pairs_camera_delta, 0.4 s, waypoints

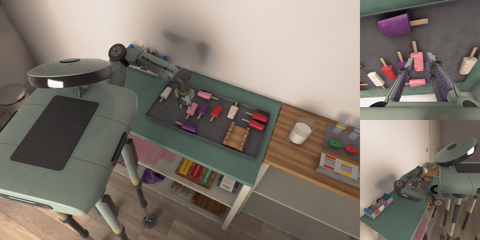R 35 -79 1358, 10 45 89, -83 -45 32, 28. Base. Camera 1124, 2 -61 -79

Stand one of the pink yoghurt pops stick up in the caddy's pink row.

position x=+8 y=+26 z=+10 rotation rx=+0.6 ry=-4.3 rz=-6.8 | base forward=+0 left=+0 turn_left=+0.0
